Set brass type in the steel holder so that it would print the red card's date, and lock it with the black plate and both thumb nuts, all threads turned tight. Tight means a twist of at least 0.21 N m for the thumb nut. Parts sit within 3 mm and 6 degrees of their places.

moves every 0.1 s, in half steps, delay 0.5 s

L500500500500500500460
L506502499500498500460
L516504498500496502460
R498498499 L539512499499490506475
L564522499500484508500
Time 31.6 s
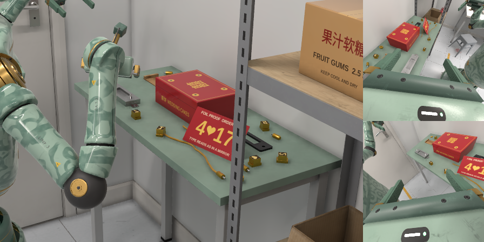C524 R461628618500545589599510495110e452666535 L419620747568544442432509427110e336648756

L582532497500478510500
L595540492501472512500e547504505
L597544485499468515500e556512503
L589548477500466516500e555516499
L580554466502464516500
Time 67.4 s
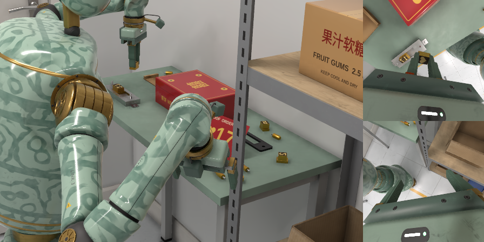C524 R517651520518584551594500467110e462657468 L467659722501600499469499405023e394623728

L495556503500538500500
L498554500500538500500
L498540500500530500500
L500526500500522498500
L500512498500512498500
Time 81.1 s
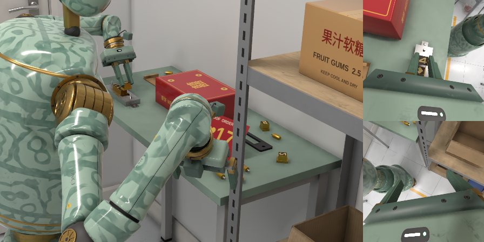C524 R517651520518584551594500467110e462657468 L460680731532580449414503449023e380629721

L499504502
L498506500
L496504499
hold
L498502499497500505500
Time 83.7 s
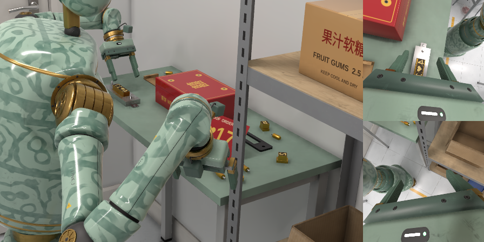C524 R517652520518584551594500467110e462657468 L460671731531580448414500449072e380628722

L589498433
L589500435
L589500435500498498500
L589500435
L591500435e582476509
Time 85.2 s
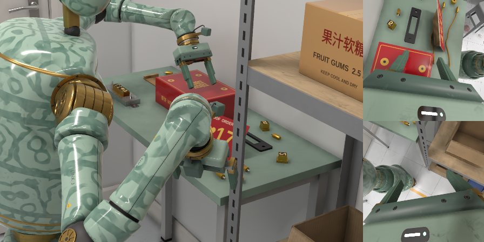C524 R517651520518584551594500467110e462657468 L523662682531578446414499449072e433614729

L577526445
L557540462
L532558480500498498500
L511574493
L502574500
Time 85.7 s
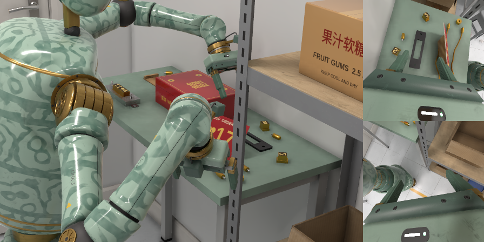C524 R517651520518584551594500467110e462657468 L544662667532578446414499449072e457614719

L500556502
L499530502
L498512500
hold
hold
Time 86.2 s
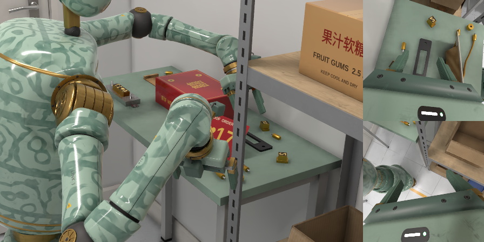C524 R517651520518584551594500467110e462657468 L557677657532577445414499448072e470620710

hold
L495508497500500498500
L494518493
L494530491500502500500
L494534493
L497532497
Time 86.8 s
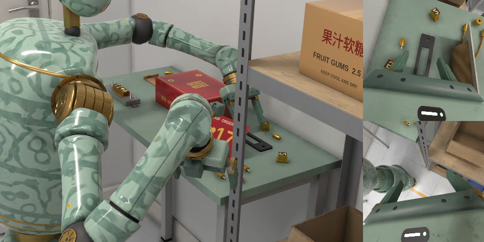C524 R517651520518584551594500467110e462657468 L557683657533577445415500448072e471625709

L498524500
L498512500
L498504500
hold
L500500500500500500460
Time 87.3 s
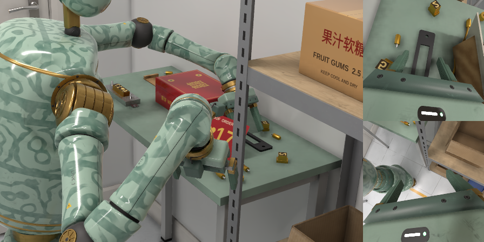C524 R517652520518584551594500467110e462657468 L556689656533577445414500449072e471628709

L500500500500500500460
L498500500500500500460
L498500500500500500490
L498500500500500500490
L500500500500500500490
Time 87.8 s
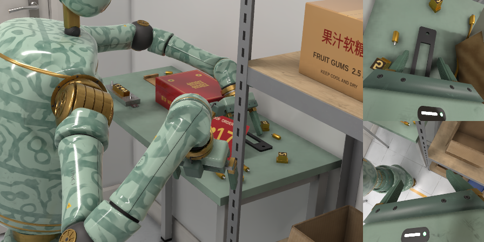C524 R517651520518584551594500467110e462657468 L556692656533576445414500449070e471630709

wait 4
L500484500
L500464500
L500432498
L498408499
L495394503e486440512
L486394512e479442515
L464412529e461452528
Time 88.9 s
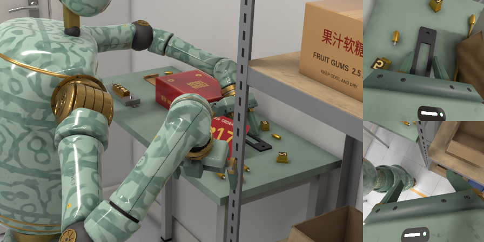C524 R517651520518584551594500467110e462657468 L556692656533576445414500449047e471630709

L441434547e436462542
L422458562
L413478568498502500500
L410492571
L408498571
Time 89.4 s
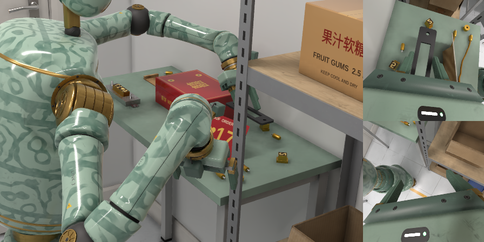C524 R517652520518584551594500467110e462657468 L555671657533577445414500449047e468617712

L408500571
L410502571
L410502573
L409502573498500500500
L408500571
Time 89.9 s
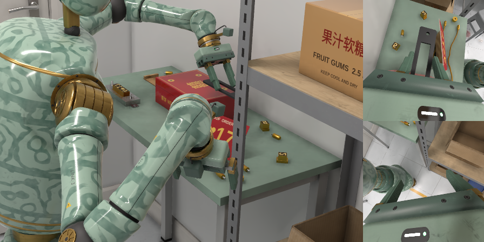C524 R517652520518584551594500467110e462657468 L535658673533576445414501449047e447612724

L408500571
L408502571
L409502573
L409500573
L409500573
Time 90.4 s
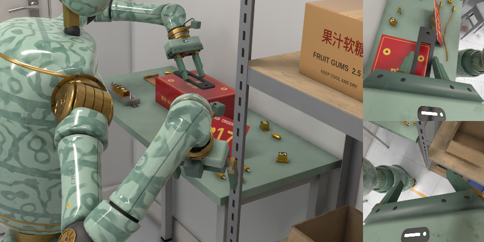C524 R517651520518584551594500467110e462657468 L512658692534576445414501449047e421616731

L410502571e442522481
L410502573e450522481
L409502573e457518482
L409502573e463514482
L408508571
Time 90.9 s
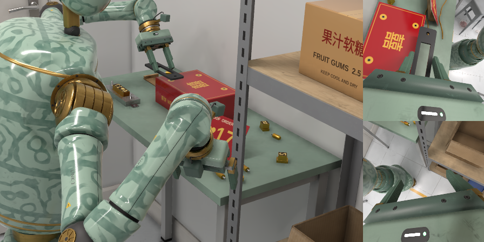C524 R517651520518584551594500467110e462657468 L489658712534576445414501449047e399622729

L413518568
L428536558
L443554545
L467572524
Re500500500 L486580510e500512500
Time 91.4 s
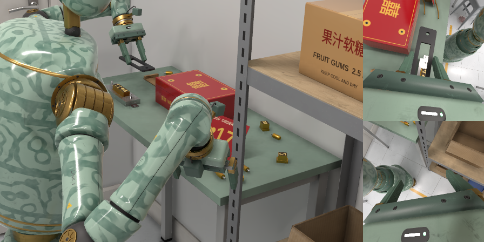C524 R517651520518584551594500467110e462657468 L469658729534576445414501449047e386627724

L497568503
L500544500
L498522500
hold
hold
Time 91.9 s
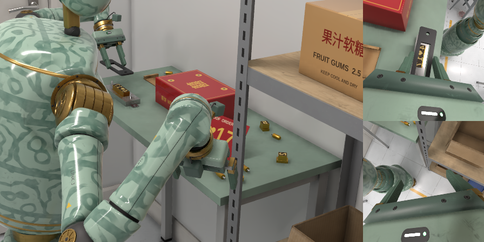C524 R517651520518584551594500467110e462657468 L450670744533576444414500449047e381627722

hold
L506500492
L513502487
L520504479
L525506474
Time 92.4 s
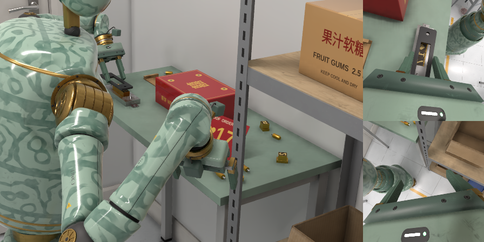C524 R517651520518584551594500467110e462657468 L450680745533576444414500449047e382629722

L518510479
L510510489
L503508497
L500506500
L498506500
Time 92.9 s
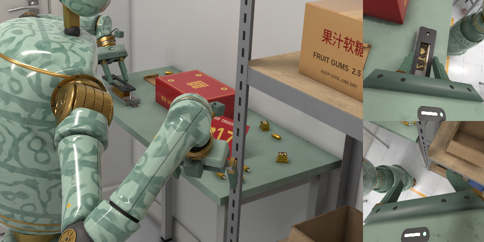C524 R517651520518584551594500467110e462657468 L453681741533576444414500449047e382629722

L500508500
L500508500
L498510500
L498512500
L500514500
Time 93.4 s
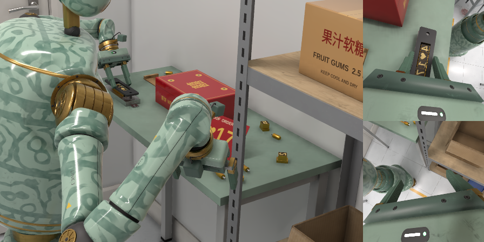C524 R517651520518584551594500467110e462657468 L455684739533576444414500449047e382629723

L500512500
L498510500
hold
hold
hold
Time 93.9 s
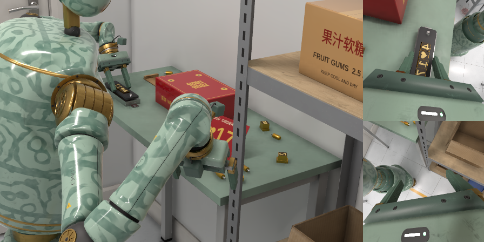C524 R517651520518584551594500467110e462657468 L455686739533576444414500449047e383629723

L498508500500500502519
hold
hold
hold
L500490498
L500478500
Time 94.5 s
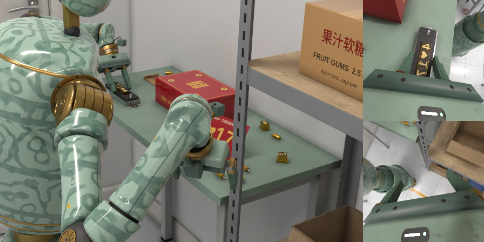C524 R517652520518584551594500467110e462657468 L455688739533576444414500449047e383629723

L501468496500502500484e493504496
L507464488e490506494
L520458471500502500500
L533448449500504500500
L545444430500508500500
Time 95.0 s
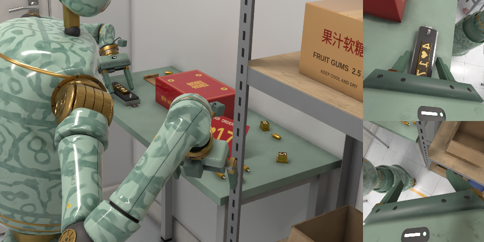C524 R517651520518584551594500467110e462657468 L455688739533576444414500449066e383629723

L549444420498508500500
L554448415498508499500e516500506
L556454415500508498500e523500511
L559460410500508498500
L558468408498508500500
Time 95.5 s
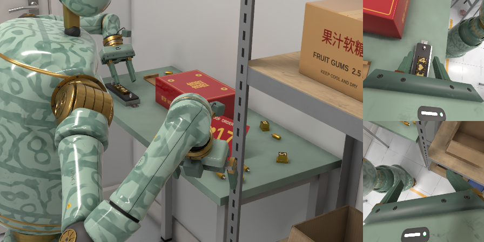C524 R517651520518584551594500467110e462657468 L459678733532577444413500451050e382629722

L558474408498508500500
L560480407498508500500
L560484406500506498500
L562488405500506498500
L562490405500506498500
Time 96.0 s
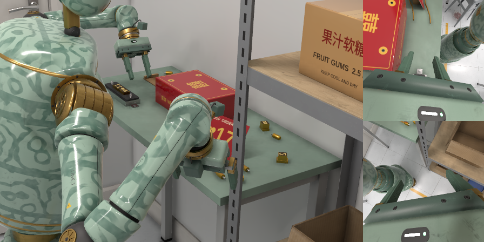C524 R517651520518584551594500467110e462657468 L472665711528577443410501457050e386628724

L562494405498506499500e591460511
L562496405498506499500e595460502
L562496405500506500500
L561500403500506500500
L562502405500506498500
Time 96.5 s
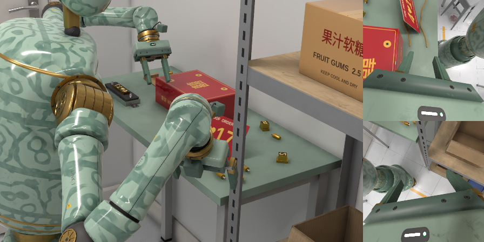C524 R517651520518584551594500467110e462657468 L487660686523577441407500463050e402621730

L562504405500506498500
L562506405500506498500e608482462
L562508405500506498500e606480452
L562510405500506498500
L562516405500506498500
